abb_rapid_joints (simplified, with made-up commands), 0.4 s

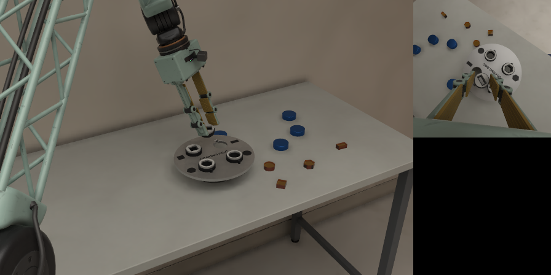R joints 1 48 92 -28 46 -48, 869 -131 142, -4 -33 -94, -92 38 -10, 48. Torso joints 221. Base. Camera -280 -337 787, 85 15 -51, 15 -99 -4
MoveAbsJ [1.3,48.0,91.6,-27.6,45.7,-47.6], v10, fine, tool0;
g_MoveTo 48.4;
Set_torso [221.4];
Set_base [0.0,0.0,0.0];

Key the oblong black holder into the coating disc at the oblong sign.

MoveAbsJ [-0.2,52.1,90.7,-43.0,46.7,-55.5], v200, fine, tool0;
g_MoveTo 43.8;
